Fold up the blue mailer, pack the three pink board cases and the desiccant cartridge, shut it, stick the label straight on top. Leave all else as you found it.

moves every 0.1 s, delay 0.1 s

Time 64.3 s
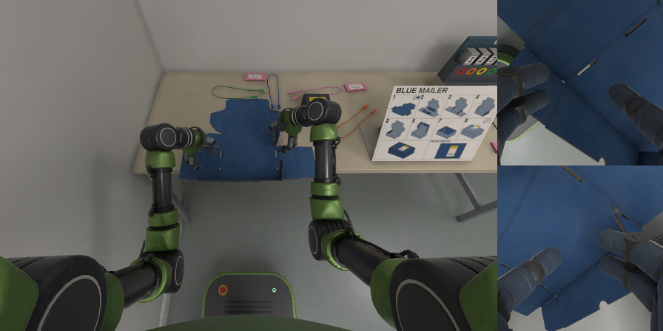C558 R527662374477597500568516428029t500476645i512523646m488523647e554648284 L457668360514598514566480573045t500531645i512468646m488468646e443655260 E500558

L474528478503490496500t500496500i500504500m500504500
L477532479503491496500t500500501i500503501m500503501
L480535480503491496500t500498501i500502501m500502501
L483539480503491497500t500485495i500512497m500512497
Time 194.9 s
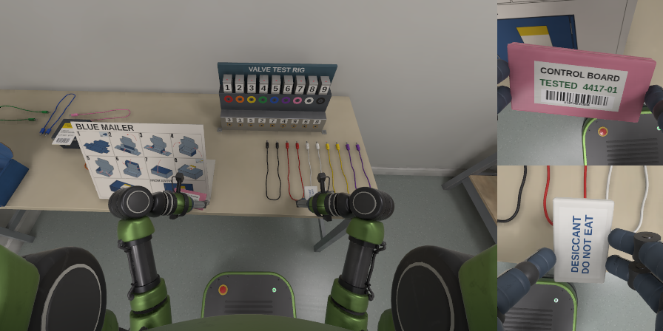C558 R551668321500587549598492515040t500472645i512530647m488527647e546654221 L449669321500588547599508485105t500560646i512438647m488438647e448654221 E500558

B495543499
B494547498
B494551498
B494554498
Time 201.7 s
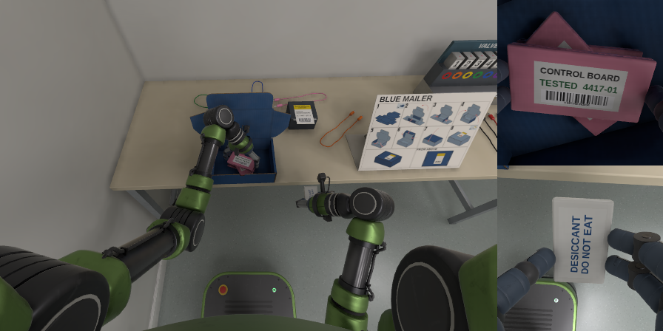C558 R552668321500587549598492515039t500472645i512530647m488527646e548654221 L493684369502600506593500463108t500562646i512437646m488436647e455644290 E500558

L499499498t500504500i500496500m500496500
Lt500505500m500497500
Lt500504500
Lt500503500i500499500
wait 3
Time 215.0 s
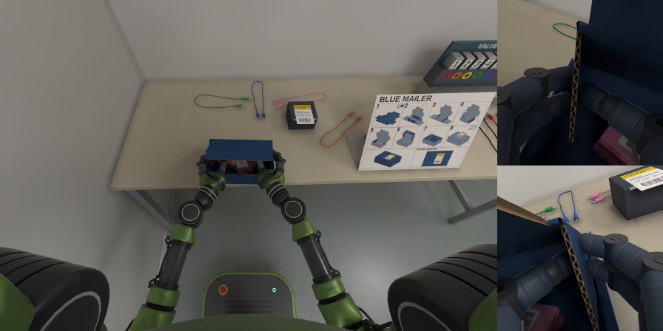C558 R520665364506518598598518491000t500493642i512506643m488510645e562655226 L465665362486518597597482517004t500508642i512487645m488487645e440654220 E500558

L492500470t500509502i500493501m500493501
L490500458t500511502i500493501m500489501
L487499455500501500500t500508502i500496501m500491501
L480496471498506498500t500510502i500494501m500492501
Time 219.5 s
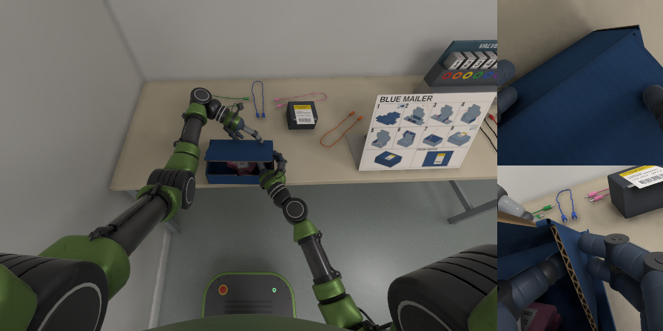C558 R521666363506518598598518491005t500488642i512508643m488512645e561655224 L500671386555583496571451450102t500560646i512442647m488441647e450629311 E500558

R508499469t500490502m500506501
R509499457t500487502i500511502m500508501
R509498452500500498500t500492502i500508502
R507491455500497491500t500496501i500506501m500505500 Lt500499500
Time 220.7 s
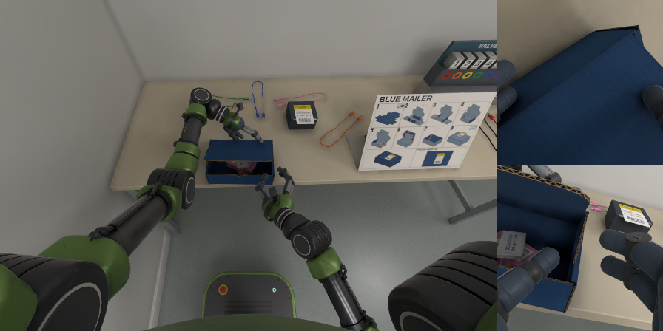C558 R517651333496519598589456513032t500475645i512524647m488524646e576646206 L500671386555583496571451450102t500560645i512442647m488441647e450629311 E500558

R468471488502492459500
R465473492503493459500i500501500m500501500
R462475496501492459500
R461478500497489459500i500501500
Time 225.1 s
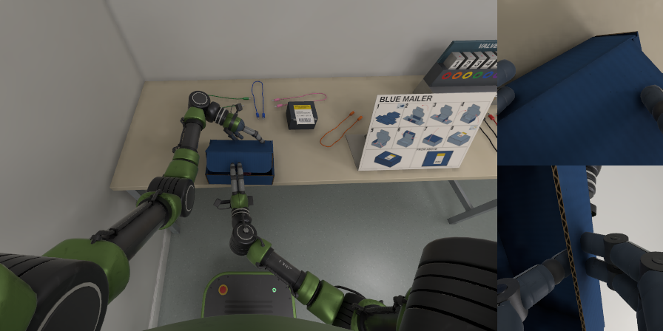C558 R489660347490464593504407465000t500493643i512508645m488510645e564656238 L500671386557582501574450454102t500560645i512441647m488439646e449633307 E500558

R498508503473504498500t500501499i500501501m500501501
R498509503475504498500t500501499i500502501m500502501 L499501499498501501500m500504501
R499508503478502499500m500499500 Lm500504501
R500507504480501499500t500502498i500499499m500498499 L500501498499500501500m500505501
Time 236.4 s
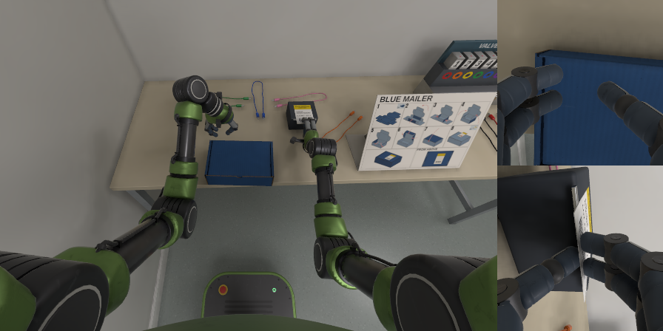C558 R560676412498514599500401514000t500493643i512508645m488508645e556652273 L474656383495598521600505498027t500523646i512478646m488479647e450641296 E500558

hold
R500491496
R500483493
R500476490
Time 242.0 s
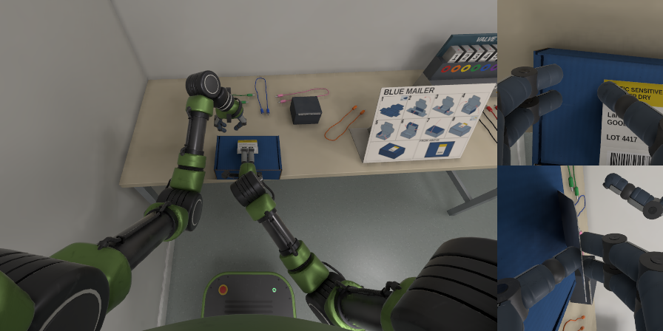C558 R499665364499528596500404528000t500494643i512507645m488507645e550657250 L484657388495598521600505501027t500523646i512478646m488479647e455638299 E500558

R501512497482500500500 L544517473
R501509497486500500500 L538525468
L528530468
R500502499 L517529474
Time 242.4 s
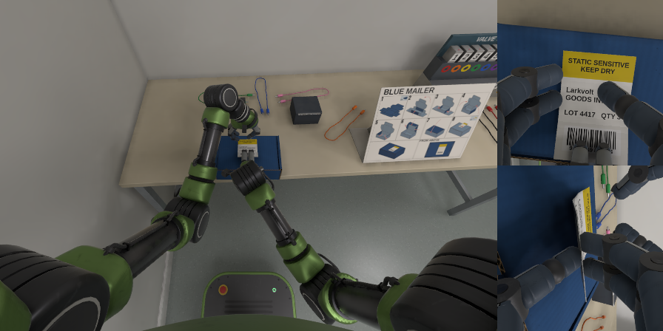C558 R499668363499543590500410543000t500494643i512507645m488507645e547656254 L496664380495598521600505501027t500523646i512478646m488479647e459643292 E500558

L508524484
L503518492
L501515496
Rt500507497i500493497m500492497 L500511497
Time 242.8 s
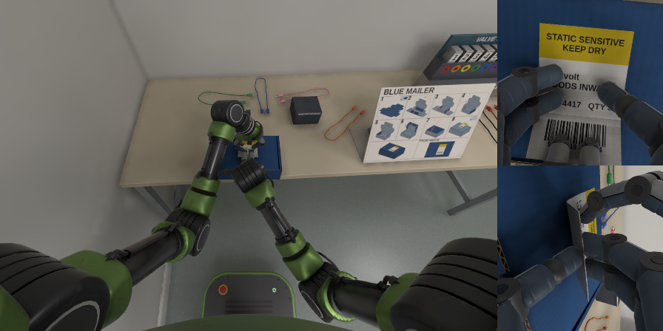C558 R499669363499544590500410544000t500494643i512507645m488507645e547656255 L499670376495598521600505501027t500523645i512478646m488479646e459645287 E500558

Rt500505498i500494498m500494498 L500507498
R500496499t500502499i500498499m500498499 L499500498
R500495500t500500499i500501500m500501500 L499492501t500502501
R500495500t500499500i500502500m500503500 L499490517
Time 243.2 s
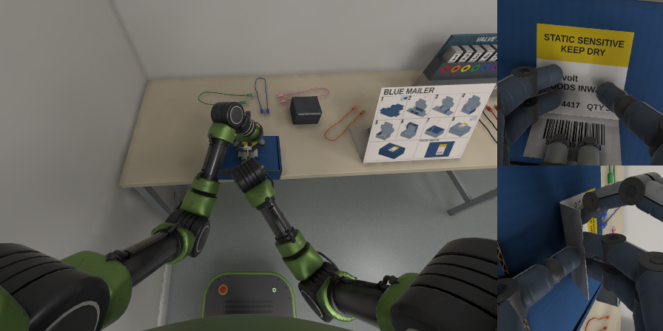C558 R499669364499544590500410544000t500492644i512507646m488507646e547656255 L499671376495598521600505501027t500522645i512478646m488478646e459645287 E500558

R500496500t500501500i500500499m500500499 L499490533t500502501
R500497501t500499500i500501500m500501500 L500497533
R500497501t500497500i500504500m500504500 L500504521t500500499
R500496501t500491501i500508501m500507501 L500510507t500499499
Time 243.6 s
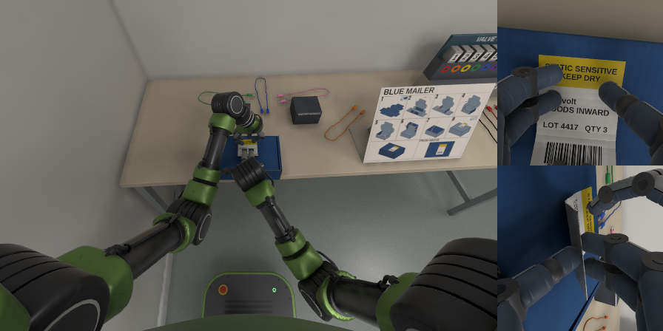C558 R499668364499544590500410544000t500491644i512509645m488509646e547656255 L499669384495598520600505501028t500524646i512478646m488478647e460641294 E500558

R500496500t500489501m500507501 L500511500
R500496498t500489501i500506501m500505501 L500509498
R500498496t500492501m500503500
R500499495t500495501m500502500 Lt500501501
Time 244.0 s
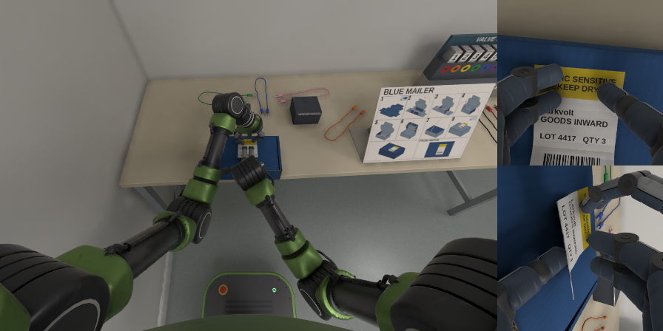C558 R499667364499544590500410544019t500479645i512516646m488515646e546656256 L499671386495598521600505501027t500522645i512478646m488478646e460641295 E500558

R500500495
Rt500500501
Rt500502500
Rt500503499
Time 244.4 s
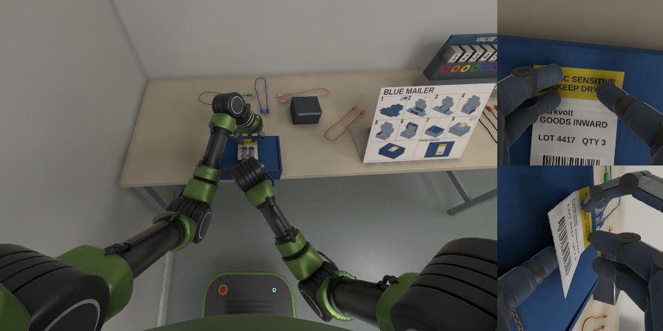C558 R499667363499544590500410544023t500477647i512516646m488517646e547656255 L499671385495598521600505501027t500522645i512478646m488477646e460641295 E500558

Rt500504499 Lt500502501
Rt500504499 Lt500503502
Rt500504499
hold
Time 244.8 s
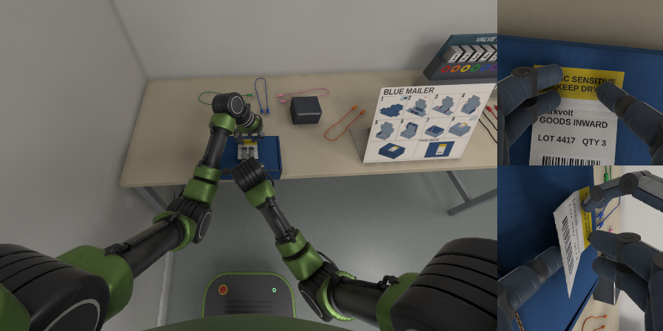C558 R499667363499544590500410544019t500480646i512517646m488517646e547656255 L499671385495598521600504501027t500522645i512478646m488477646e460641295 E500558

Rt500503499
Lt500504502
Lm500502500
R500500497
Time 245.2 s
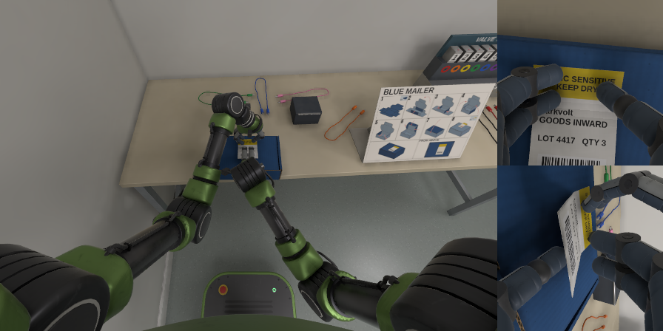C558 R499667363499544590500410544017t500482645i512517646m488517646e547656255 L499671385496598521600504501027t500522645i512478646m488478647e460641295 E500558

R500500496 Lt500505502
hold
R500499496
hold
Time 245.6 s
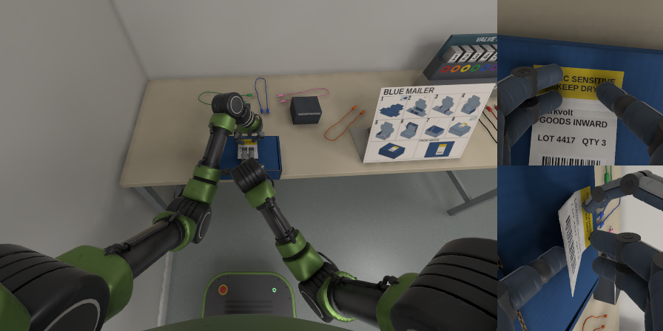C558 R499667363499544590500410544018t500482645i512517646m488517646e547656255 L499671385496598521600504501026t500522645i512478646m488479646e460641295 E500558

Lt500506502m500500501
hold
hold
R500500496
R500500496 Lt500506501m500499500
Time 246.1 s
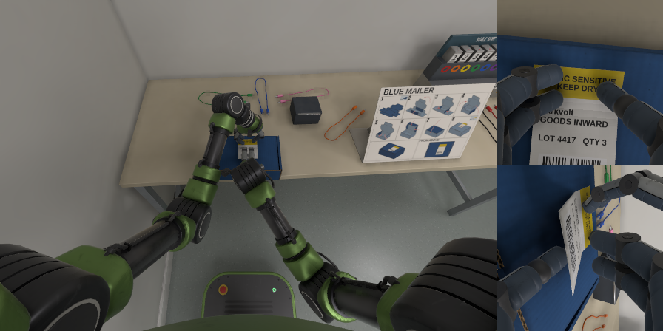C558 R499667362499544590500410544017t500482645i512517646m488517646e547656255 L499670385496598521600504501026t500522646i512478646m488479647e460641295 E500558

R500500496t500500501
Rt500499500 Lt500507501m500498500
hold
hold
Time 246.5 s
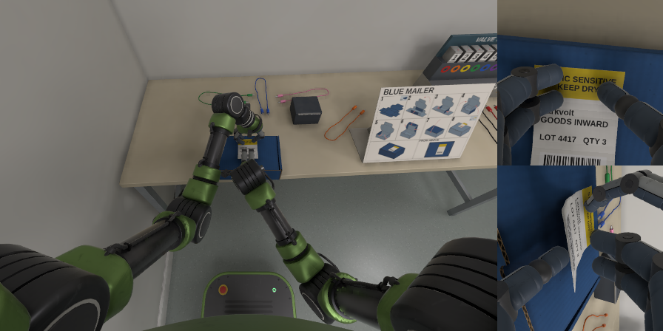C558 R499667361499544590500410544017t500482645i512517646m488517646e548656254 L499671386496598521600504501027t500523645i512478646m488479646e460641295 E500558

Lt500506502
Lm500497501
Lt500507503
hold
Lm500496501
R500499495
R501499490
R501499485
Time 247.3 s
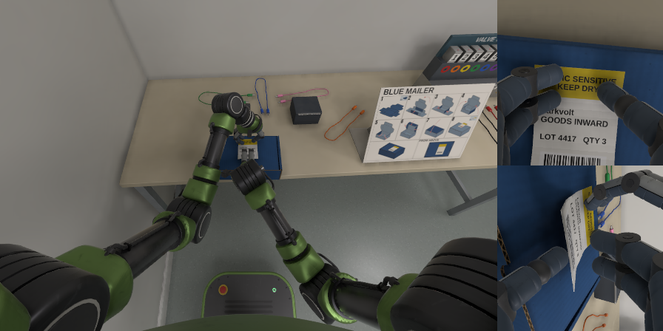C558 R499667361499544590500410544017t500482645i512517646m488517646e548656254 L499671386496598521600504501028t500523646i512478646m488477647e460641295 E500558

R501499482500499500500
R502499477500494500500 Lm500499500
R505499472500488500500 Lt500508502
R508499468500483500500
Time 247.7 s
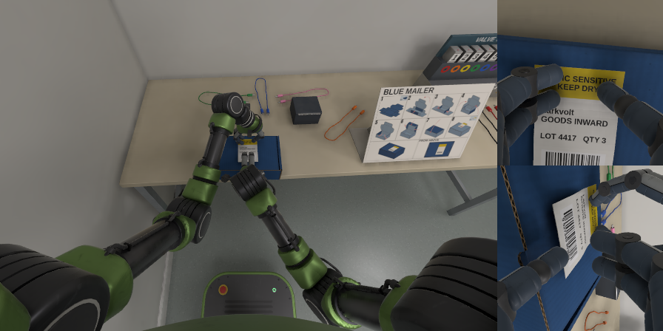C558 R499666355497544590498410544017t500482645i512517646m488517646e552657249 L499671386496598521600504501028t500523646i512478646m488477647e460641295 E500558

R508502466500481500500 Lm500500501
R504516469499485500500
R499532475 Lm500501500
R499543492498496499500
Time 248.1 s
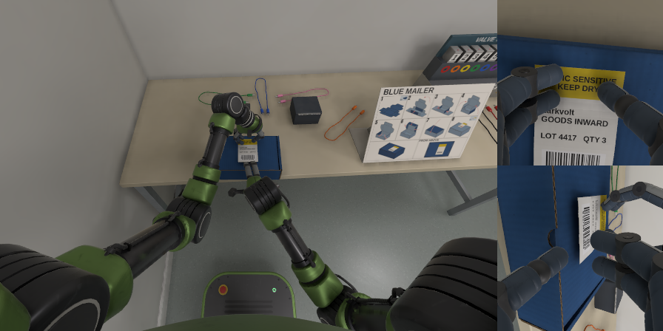C558 R500668345481544588491410543017t500482645i512517647m488517646e559657239 L499670386496598521600504501028t500523646i512478646m488477647e460641295 E500558

R502545507497499499500
R504533512
R503519509 Lt500508502m500501500
R502508504
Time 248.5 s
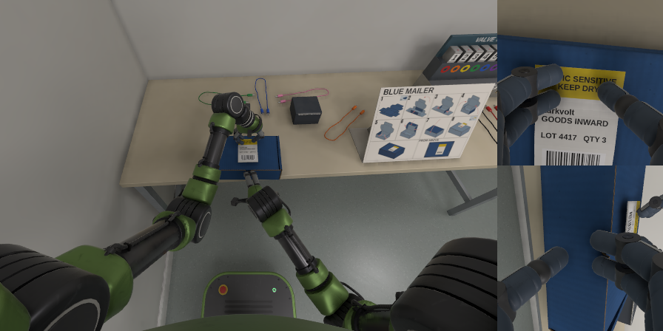C558 R501681346480547586489412545017t500482645i512517647m488517646e560657238 L499671386496598521600504501028t500523646i512478646m488477647e460641295 E500558

hold
Lm500502499
hold
hold
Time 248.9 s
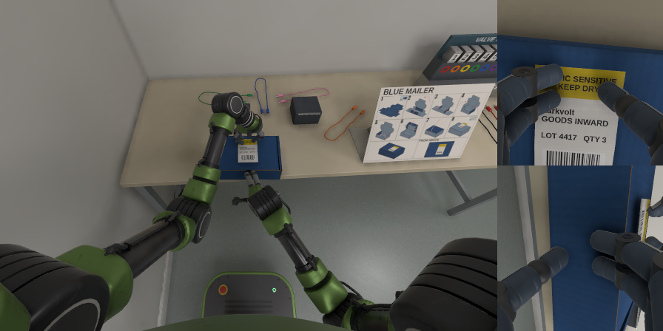C558 R501682347480547586489412546017t500482645i512517647m488517646e560657238 L499671386496598521600504501027t500523646i512478646m488479646e460641295 E500558

Lm500500501
L500507495m500499500
L500507489
L500507483
L500507477
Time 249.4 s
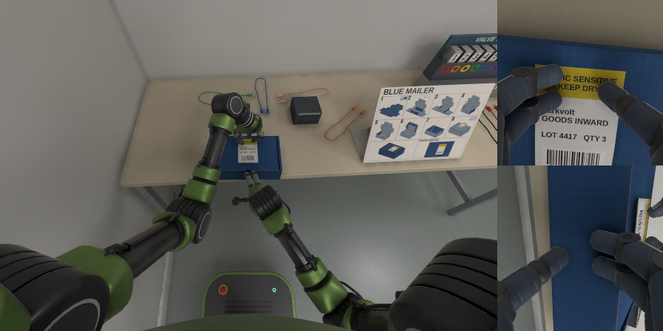C558 R501682347480547586489412546017t500482645i512517647m488516646e560657238 L499670385496598522600504501028t500524646i512478646m488478646e460642293 E500558

L499507474t500507501
L499507474
L499507474t500504501
L499507474t500496499i500503499m500502500
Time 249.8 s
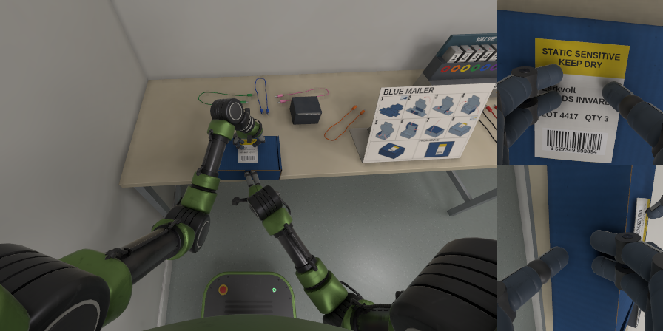C558 R501682347480547586489412546017t500482645i512517647m488516646e560657238 L499671379496597522600504501032t500527646i512478646m488478646e459644289 E500558

L499506475t500486496i500508498m500507498
L499506475t500479493i500514496m500513496
L499504476t500481493i500513496m500513496
L500502476t500491497i500505498m500506499
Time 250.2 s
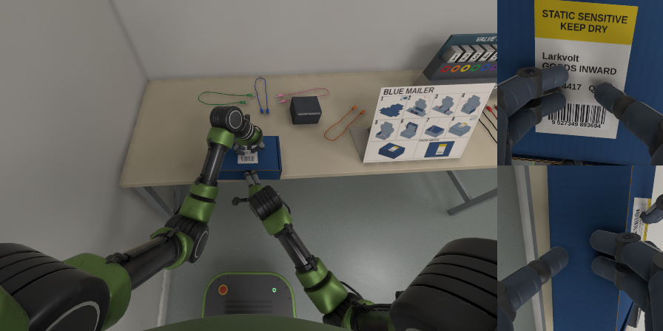C558 R501682346480547586489412546017t500482645i512517647m488516646e560657238 L498672371495598521600505501008t500512641i512487644m488487643e457648282 E500558

L500501476t500514505i500489503m500488504
L500500476m500483506
L499500480t500514505m500481505
Lt500508502m500485504
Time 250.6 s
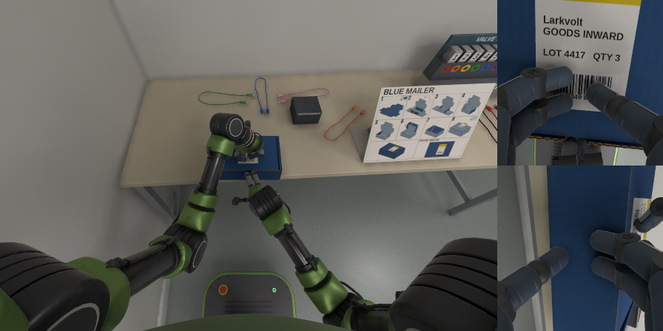C558 R501682346480547586489412546017t500482645i512517647m488516646e560657238 L499672364495598521600505501020t500519644i512481646m488482645e457650277 E500558

Lt500505502i500498501m500489503
Lt500505502m500493502
Lm500495502
Lm500496501
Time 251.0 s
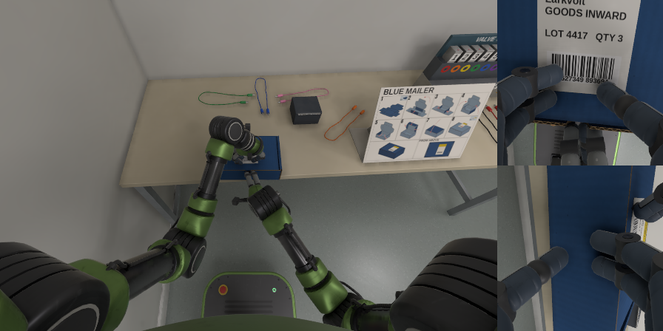C558 R501682347480547586489412546017t500482645i512517647m488516646e560657238 L499671362495598521600505501029t500522645i512478647m488474648e456651276 E500558

Lm500497501
Lm500498501
Lt500504501m500499500
L498498499t500508502i500497500m500496500
L495487499t500509502m500497500
R500500501 L488477500t500512501i500494500m500495499
R500500505 L479469502t500507500m500500499
R501500508 L468468502t500503499i500494500m500498499
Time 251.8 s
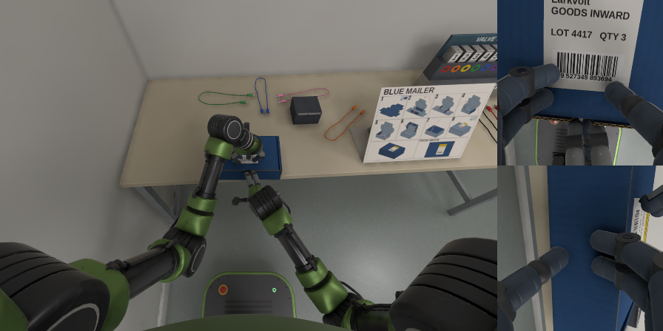C558 R501682347480547586489412546017t500482645i512517647m488516646e559657238 L497667362495598521600505501043t500532647i512474647m488470647e456650278 E500558

R501500511m500501501 L458470502500501500500t500500499
R501500512 L448473503t500502499i500494500m500496500
R501500513 L440476503
R501501512m500502501 L435479504t500504500i500495500m500495500
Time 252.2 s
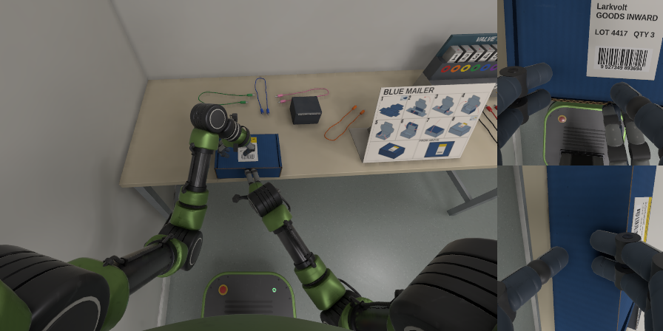C558 R501682350480547586489412546017t500482645i512517647m488516647e558657240 L484658363495598521600505500049t500534646i512468647m488468647e452649281 E500558

R501501512 L432482503502499500500
R501501510 L431486503504497499500t500504500i500495500m500495500
L431488502506495498500m500497500
L442492501506495498500
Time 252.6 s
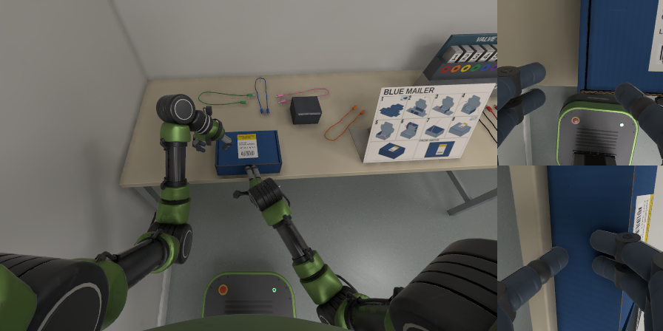C558 R502683354480547586489412546018t500482645i512517647m488517647e556657242 L463653364496597523600504501057t500538646i512464647m488463647e445649281 E500558

L462494500i500499500
hold
hold
Rm500501500
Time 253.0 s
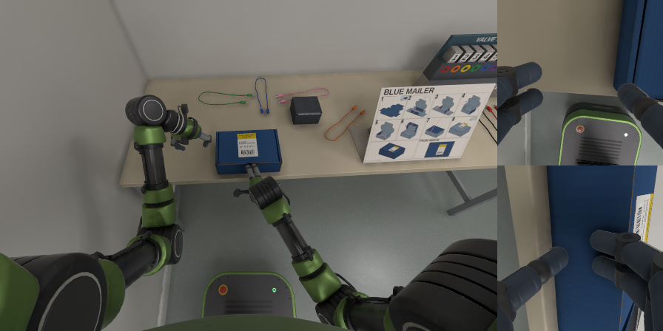C558 R502683354480547586489412546018t500482645i512517647m488517647e556657242 L451651365497596527600502505060t500539646i512462647m488462647e442650280 E500558

hold
hold
R502494492501500500500t500497501i500504500m500505500
R506488485t500495500i500505500m500507499
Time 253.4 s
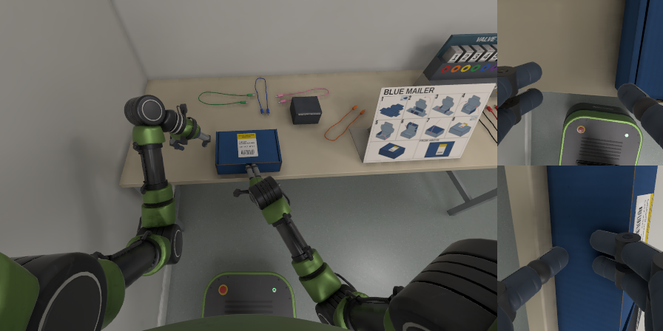C558 R502683354480547586489412546019t500481645i512517647m488518647e556657242 L451651365496596527600502505060t500539646i512462647m488462647e442650280 E500558

R513482479502500501500t500494500i500506500m500507499
R521478478502500501500t500496500m500503500
R531477478502500501500t500495500i500506500m500504500
R539475480502501500500t500495500i500505500m500504500
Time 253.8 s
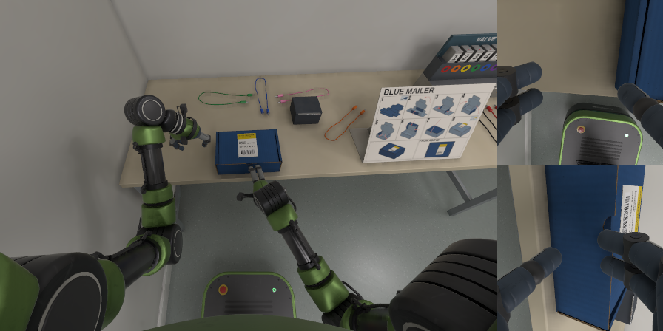C558 R507677348479545587490411544031t500476645i512523647m488524646e560656236 L451651365496596527600502505060t500539646i512462647m488462647e441650280 E500558

R549474482503501500500t500494500i500506500m500505500
R556473483
R562473485t500495500i500505500m500505500
R564473486502500500500t500496500i500504500
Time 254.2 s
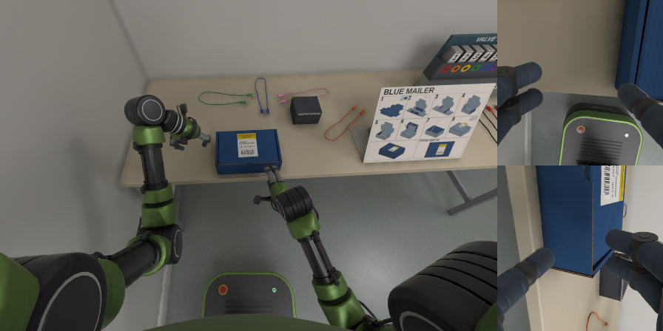C558 R523669343479543588490410542042t500469645i512529647m488529646e563655224 L451651365496596527600502505060t500539646i512462647m488462647e441650280 E500558

R566474488502501501500t500495500i500505500m500505500
R566475489i500504500m500504500
R567476491502501500500t500496500i500504500m500504500
R564478492i500503500
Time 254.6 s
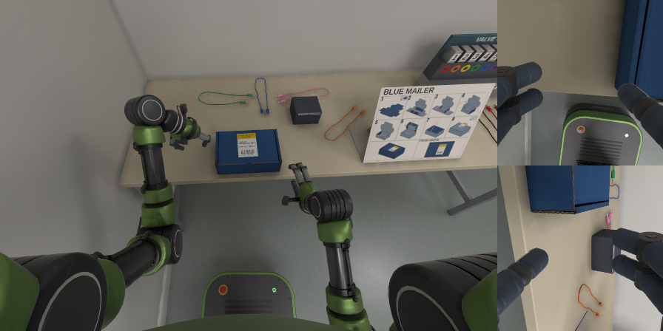C558 R543661340479542588491409541052t500465645i512534647m488534646e556653217 L451651365496596527600502505060t500539646i512462647m488462647e441650281 E500558

R548484494
hold
R511495498501501500500
hold
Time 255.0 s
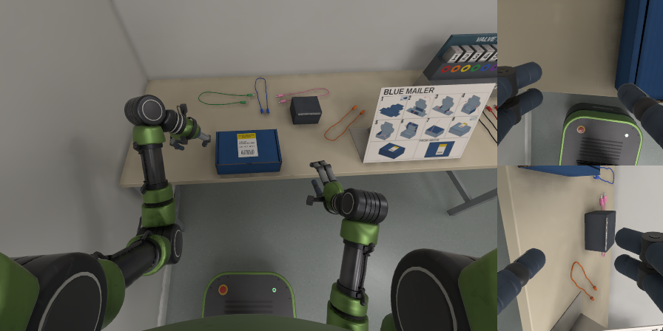C558 R555657338480541589491409540055t500463645i512536647m488535646e550653218 L451651365496596527600502505060t500539646i512462647m488462647e441650280 E500558

R501499499
hold
hold
hold
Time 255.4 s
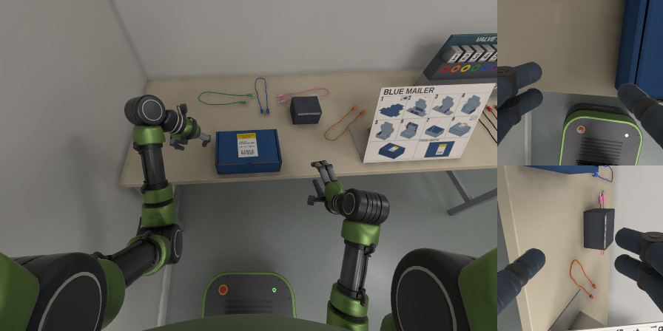C558 R555657338480541589491409540055t500463645i512536647m488535646e550653218 L451651365496596527600502505060t500539646i512462647m488462647e441650280 E500558

hold
hold
hold
hold
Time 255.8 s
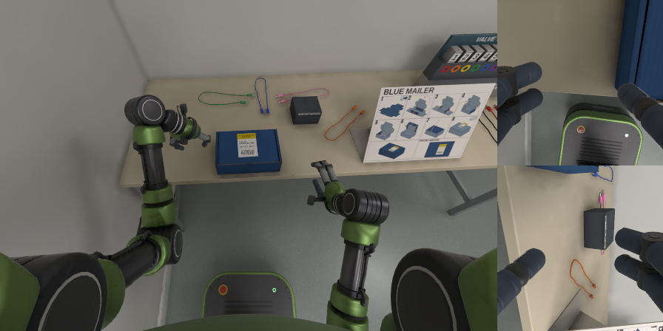C558 R555657338480541589491409540055t500463645i512536647m488535646e550653218 L451651365496596527600502505060t500539646i512462647m488462647e441650280 E500558

hold
hold
hold
hold
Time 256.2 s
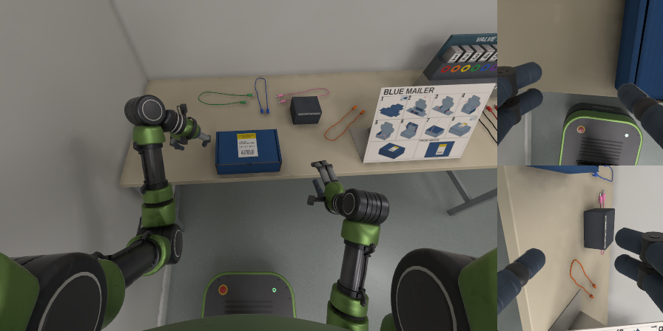C558 R555657338480541589491409540055t500463645i512536647m488535646e550653218 L451651365496596527600502505060t500539646i512462647m488462647e441650280 E500558

done
